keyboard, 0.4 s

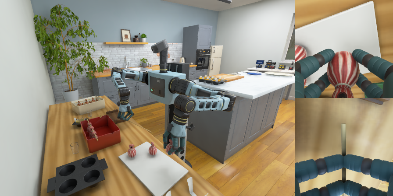R -167 486 933, 1 100 -1, 70 0 71, 0, tips 19 -6 109, 19 6 108, -19 6 109, -19 -6 108. L 98 430 539, -24 96 -9, 35 0 -94, 22, tips 19 18 130, 19 -20 130, -19 -22 130, -19 20 131. Base. Camera 540, -1 32 95, 100 2 0

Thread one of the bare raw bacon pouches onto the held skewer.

L> a13 r1 w107 e33 x15
